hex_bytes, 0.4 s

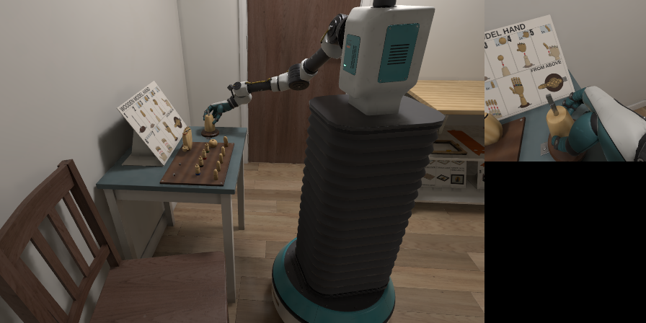R -182 571 1433, -48 64 -59, -80 -3 60, 43, tips 15 13 124, 24 71 125, 6 72 125, -10 43 56, -22 42 51. Base. Camera 1366, -1 50 87, 100 2 0

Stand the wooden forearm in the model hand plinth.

7CD7FC82F800800800B157F570583381087381B806897833800800800800800800800800800
